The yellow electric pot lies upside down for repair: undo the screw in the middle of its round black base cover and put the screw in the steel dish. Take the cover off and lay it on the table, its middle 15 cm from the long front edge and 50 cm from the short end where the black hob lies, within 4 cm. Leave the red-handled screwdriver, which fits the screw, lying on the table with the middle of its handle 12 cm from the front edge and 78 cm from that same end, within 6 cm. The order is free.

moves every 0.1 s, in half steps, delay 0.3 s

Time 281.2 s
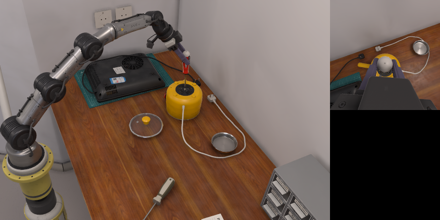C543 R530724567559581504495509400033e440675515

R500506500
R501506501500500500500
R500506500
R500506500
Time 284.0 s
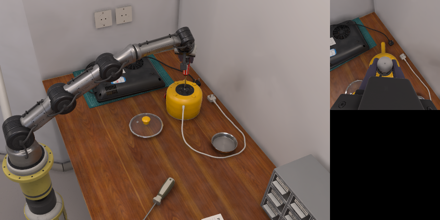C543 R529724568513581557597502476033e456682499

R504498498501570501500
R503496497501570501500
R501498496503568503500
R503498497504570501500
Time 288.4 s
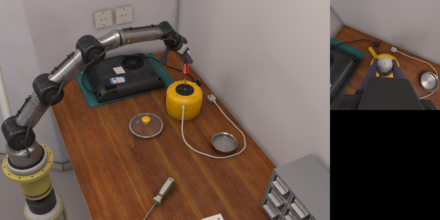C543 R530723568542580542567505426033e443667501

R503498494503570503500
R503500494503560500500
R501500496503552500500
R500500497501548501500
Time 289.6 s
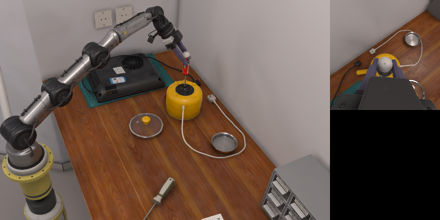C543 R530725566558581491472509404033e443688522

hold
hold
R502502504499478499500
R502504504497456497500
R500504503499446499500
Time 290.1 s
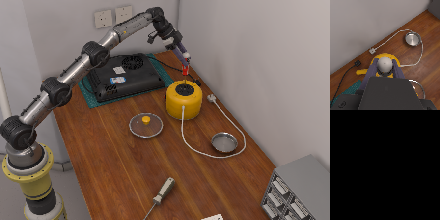C543 R530725566558581491472509404033e443687521

R499504504499438499500
R496504504497430497500
R496504504497430497500
R496504504496434499500
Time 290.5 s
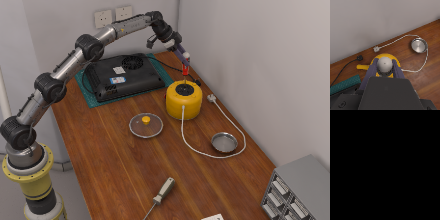C543 R530725567559580506499508400033e440674514

R496506504496434499500
R496506504496434499500
R497506503494432500500
R496506502493428499500
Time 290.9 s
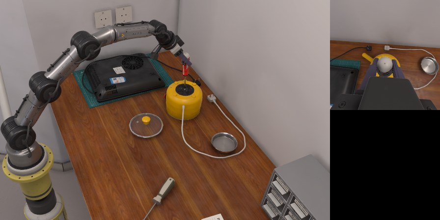C543 R530725568551579534548506413033e440666504

R496506502494430497500
R496506502494434497500
R497504500496450496500
R497502500497474497500
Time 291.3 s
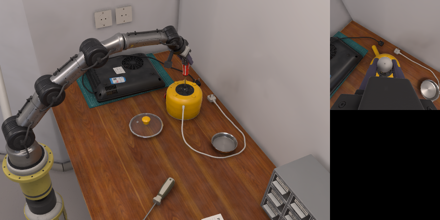C543 R529725569529580553585504448033e448671499

R499496499
R499488499
R501484499500514500500
R503488503501536501500
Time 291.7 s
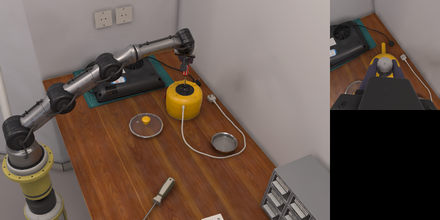C543 R528725569510580559598502481033e458685499

R504494501501552501500
R503498500501558501500
R504498498501566501500
R504498498503570503500
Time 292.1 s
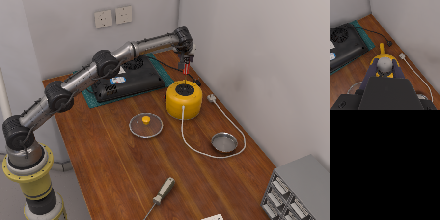C543 R529723569517580557595502469033e454679499

R503498497503570503500
R504498496503568503500
R504498496503570503500
R501500496503572503500
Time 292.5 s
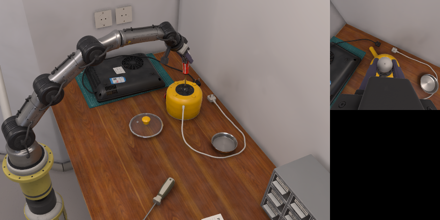C543 R530723569541580544570504428033e443668501

R501500496504572501500
R503498494503562500500
R501498496501552501500
R500500497501548501500
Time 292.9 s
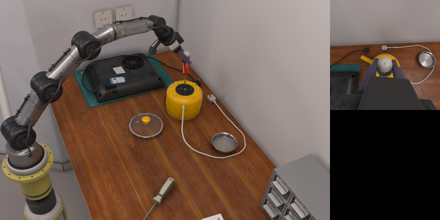C543 R530723568556580520525507403033e439669508

R500502497501540501500
R500506497501522501500
R499508499
R500506500
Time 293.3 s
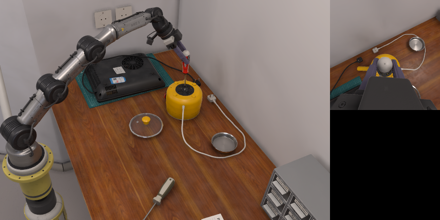C543 R530723567559581496483508402033e441681518

R501506501500500500500
R501508501
R500506500
hold
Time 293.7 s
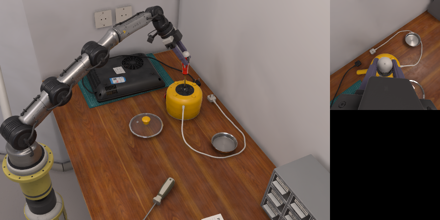C543 R530724567558581491473509404033e443686521

hold
hold
hold
R500502503500478500500
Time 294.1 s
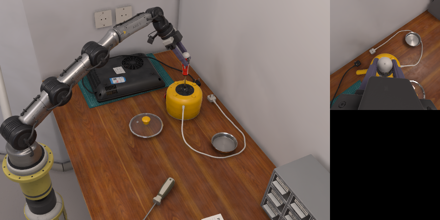C543 R530725567558581491473509404033e443687521

R502502504499456499500
R500504503499446499500
R499504504499438499500
R496504504499432499500
R496504504497432497500
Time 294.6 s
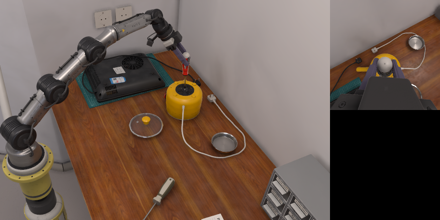C543 R530725567559581500489508401033e441678517

R496504504496434499500
R496504504496434499500
R496504504496432499500
R496504504496430499500
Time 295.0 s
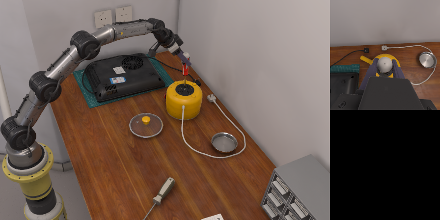C543 R530725568554579528537507407033e439667506

R495504503496428499500
R496504502494432497500
R497504503494438497500
R497504500496450499500
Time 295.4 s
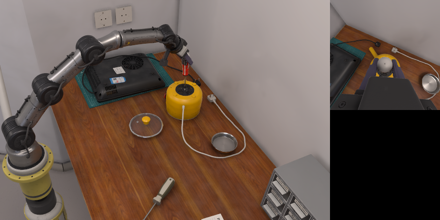C543 R529725569536579550577505437033e445669500

R497502500499472499500
R499498499
R499490499
R500484500499508499500
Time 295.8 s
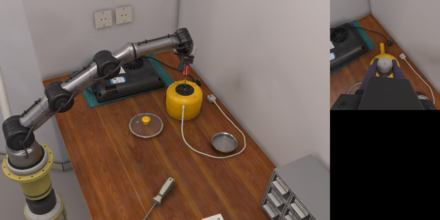C543 R529725569512580558597503477033e457683499

R503486503500528500500
R503494503501546501500
R503496500501554501500
R504496498501562501500
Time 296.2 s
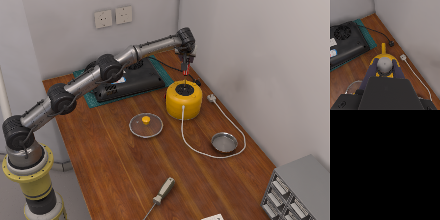C543 R529724569511580559598502479033e457684499

R505498497501568501500
R503498497503570503500
R503500497503570503500
R504498496503570503500
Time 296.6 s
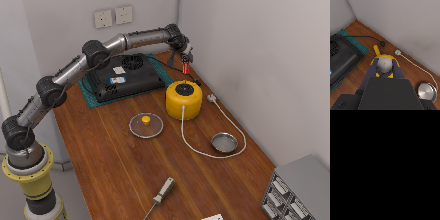C543 R530723569532580551582504442033e447670500

R503500494503570503500
R503498494503572503500
R503498494501566501500
R501500496501552501500
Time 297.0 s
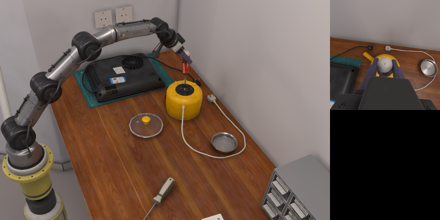C543 R530723568552580530542506409033e440667505

R500500497503542500500
R501500499501540501500
R500502497501534501500
R497508497500520500500
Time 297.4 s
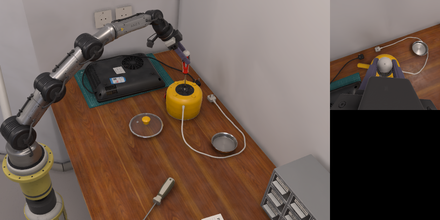C543 R531723567559581504496508400033e440675515

R500506500
R503508500
R501506501
R500506500
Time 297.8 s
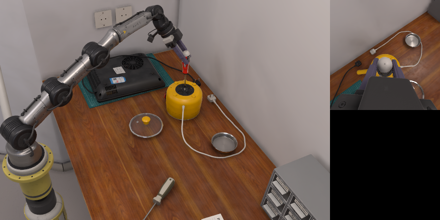C543 R530723567558581491473509404033e443688522

hold
hold
R500502500
hold
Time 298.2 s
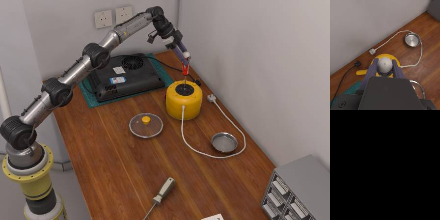C543 R530725567558581490472508404033e443688522

hold
R503502503500480500500
R502502504499460499500
R500504503500452497500
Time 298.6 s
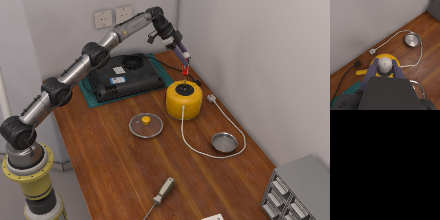C543 R530725567558581490473508404033e443688522

R499504504499444499500
R499504504497434500500
R497504506497432500500
R496504504496432499500
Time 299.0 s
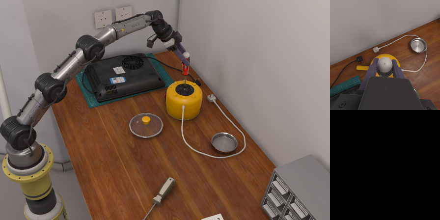C543 R531725567560580504496508400033e440675515

R495504506496432499500
R496504504496434499500
R495504503496432499500
R495504503494430497500
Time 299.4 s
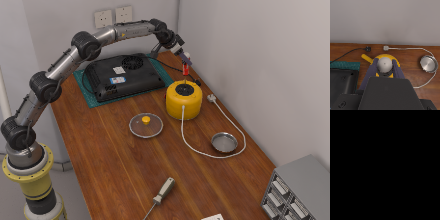C543 R530725568552579532545506411033e440667504

R495504503494430497500
R496504502494436497500
R496504502496444499500
R497502500497464497500
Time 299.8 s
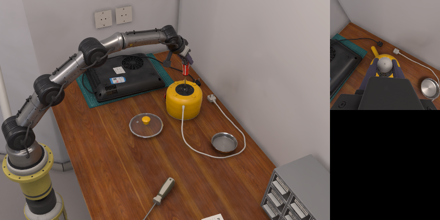C543 R529725569531579552583504444033e447671499

R497500497
R499492499
R501484499497504500500
R501484501499522501500
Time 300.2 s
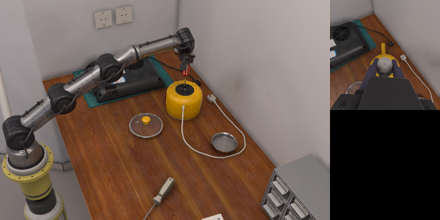C543 R529725569510580559598502480033e458685500

R503492503501540501500
R504496501503550500500
R504500498501558501500
R505498497501566501500
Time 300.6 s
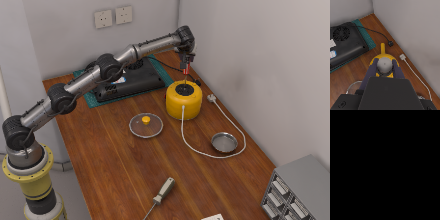C543 R529723569513581557597502474033e456683500

R504498496501570501500
R504498496503570503500
R504498496503568503500
R503498494503568503500
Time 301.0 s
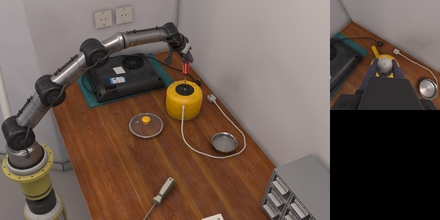C543 R530723569536580548577504436033e445669500

R503500494504572501500
R503498494504570501500
R501500493501560501500
R501500496501548501500
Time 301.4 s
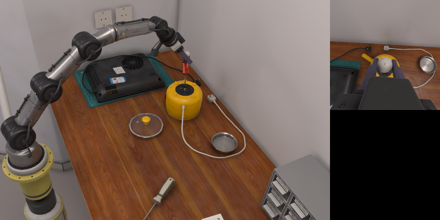C543 R530723568554580526535506407033e440668507

R501500496501544501500
R501500496501538501500
R499506499501522501500
R497510500
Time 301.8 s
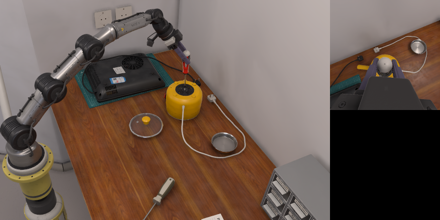C543 R531723567559580501491508401033e441677516

R500506500
R500506500
R500506500500500500500
R501504501
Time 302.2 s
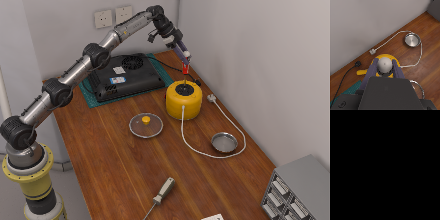C543 R531724566558581491473509404033e444688522

hold
R500502500
hold
hold
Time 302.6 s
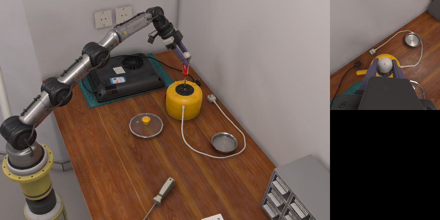C543 R531725566558581491473509404033e444688522

hold
R501500501500498500500
R500502503500482500500
R500502503499464499500
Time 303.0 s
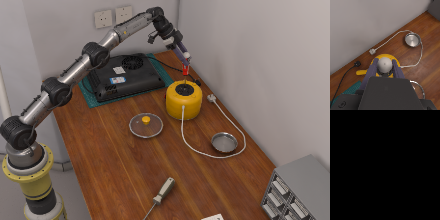C543 R531725566558581491473509404033e443687521

R500504503499454499500
R499504504499444499500
R497504506499436499500
R495504506497432497500
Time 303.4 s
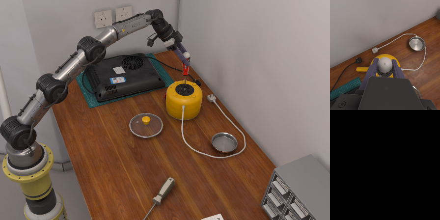C543 R531725567560580501491508401033e441679517

R495504506496432499500
R496504504496434499500
R496504504496434499500
R496504504494432500500
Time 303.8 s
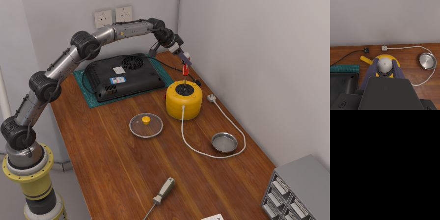C543 R530725568554579528538507408033e439668507

R495504503494430497500
R493504502494430497500
R496504502494434497500
R496504502496440499500
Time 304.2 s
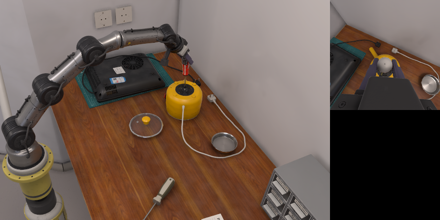C543 R530725569535579550578504438033e444668500

R497502500497462497500
R499500499
R499492499
R501484499499504499500
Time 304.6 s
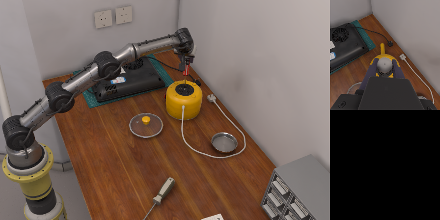C543 R529725569511580559598502479033e456682499

R503484500500524500500
R503492503501544501500
R504496501501556501500
R504498498501562501500
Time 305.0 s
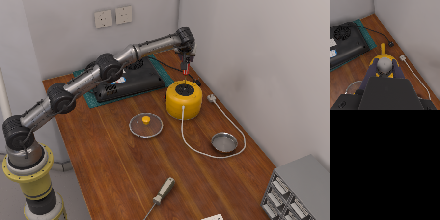C543 R529723569512580559597501478033e458684499

R505498497503568503500
R504498496503572503500
R504498496503570503500
R504498496503568503500
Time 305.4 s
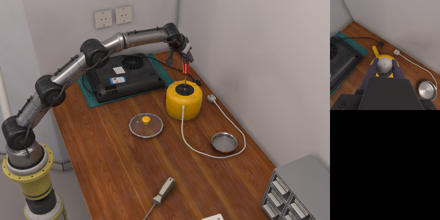C543 R530723569535580549579503439033e447671500

R503500494503570503500
R503500494503572503500
R503498494501568501500
R501500493501556501500
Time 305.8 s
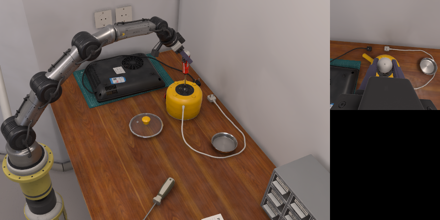C543 R531723568554580527537506407033e440667505

R501500496503544500500
R501500496503542500500
R498502496501536501500
R499506499
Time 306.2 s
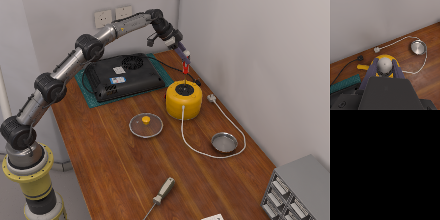C543 R531722567560580502492508401033e440675515

R500508500500504500500
R500506500
R500506500
R501506501
